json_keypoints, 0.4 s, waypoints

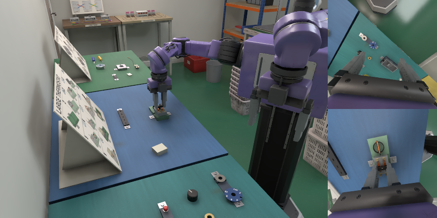R 351 -416 909, 0 0 -100, -86 50 0, 26. L 539 101 1099, 0 0 -100, 0 100 0, 94. Camera 1083 216 1426, -67 -56 -49, -63 77 -2
{"right": {"points": [350.6, -416.7, 1028.9, 370.6, -427.7, 908.9, 331.2, -404.7, 908.9]}, "left": {"points": [539.1, 101.3, 1218.9, 539.2, 158.3, 1098.9, 539.2, 44.3, 1098.9]}}

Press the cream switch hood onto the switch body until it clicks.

{"right": {"points": [351.1, -417.2, 1024.8, 377.6, -431.9, 904.8, 325.3, -401.3, 904.8]}, "left": {"points": [539.5, 101.0, 1218.7, 539.5, 158.0, 1098.7, 539.7, 44.0, 1098.7]}}
